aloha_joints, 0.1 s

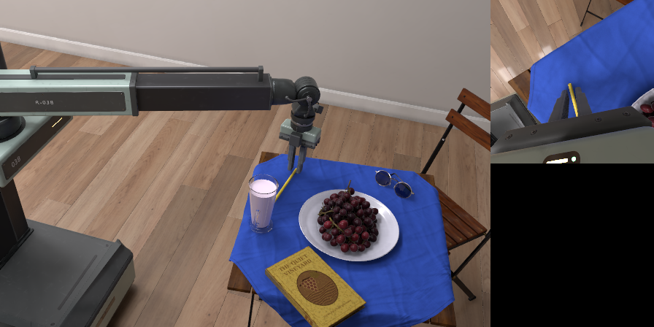R joints -21 335 -3 -92 -59, 846 293 727, -1 -7 -100, 99 -17 0, 17. Torso joints 482. Camera 1030 -951 1743, -21 75 -63, 95 29 4
[-0.371, 0.335, -0.061, -1.602, -1.032, 0.16, 0.482]

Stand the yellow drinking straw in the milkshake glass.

[-0.371, 0.335, -0.060, -1.602, -1.031, 0.16, 0.470]
